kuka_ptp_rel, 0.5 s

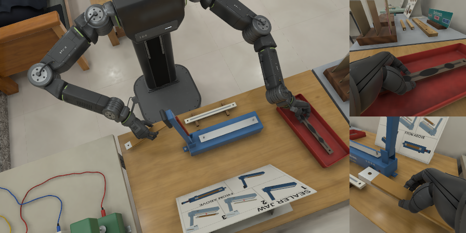R joints 69 68 -90 118 -121 31 -114, 488 -164 79, -6 53 -85, 99 11 -1, 23, tips 13 22 104, 19 57 105, 4 57 105, -9 36 47, -17 32 45. L joints 57 42 -66 59 16 -68 141, 671 468 20, 61 8 -79, 13 -99 0, 7, tips 13 -27 104, 12 -55 105, 5 -38 52, -8 -35 47, -18 -35 42. Torso joints 647. Base. Camera 902 -135 1068, -40 7 -91, 35 93 -8

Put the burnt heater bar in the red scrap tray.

R: GRIP(7.8)
L: PTP_REL {A1 -0.01, A2 -0.26, A3 0.01, A4 -0.46, A5 -0.09, A6 0.23, A7 -0.01}
L: GRIP(0.0)
L: SET_thumb({thumb_x -1.9, thumb_y 6.0, thumb_z 3.9})
L: SET_index({index_x -2.0, index_y -6.0, index_z 4.0})
